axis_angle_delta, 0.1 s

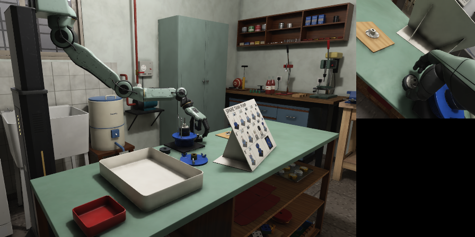R 666 -452 51, 0 0 -100, 17 -99 0, 69, tips 20 12 149, 31 100 150, 8 100 150, -13 48 79. Base. Camera -359 -1410 457, 65 73 -22, 75 -67 0

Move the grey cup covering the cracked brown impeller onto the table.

position: -1.0 -0.2 4.1; rotation: 0.01 0.00 1.00 1.0; gripper: 6.9; thumb: 0.0 0.0 0.0; index: 0.0 0.0 0.0; middle: 0.0 0.0 0.0; ring: 0.0 0.0 0.0
base: 0.0 0.0 0.0
